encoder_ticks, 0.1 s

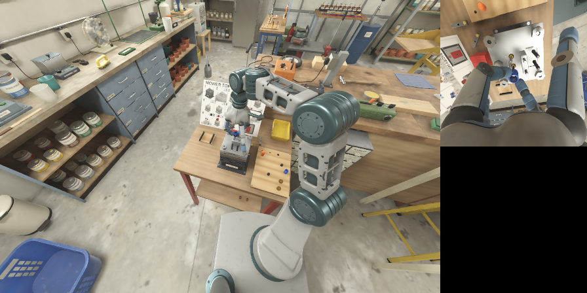R joints 34 -75 20 86 0 74 -73, 505 178 221, 0 0 -100, -41 91 0, 16, tips 0 -18 157, 109 0 150, 0 17 157, -97 0 156. Torso joints 578. Base. Camera 13 175 746, 60 10 -80, 16 -99 0
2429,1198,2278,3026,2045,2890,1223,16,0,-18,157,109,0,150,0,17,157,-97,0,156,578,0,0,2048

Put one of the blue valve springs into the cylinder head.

2436,1191,2288,3045,2045,2859,1224,1,0,-13,155,109,0,151,0,9,153,-97,0,156,578,0,0,2048
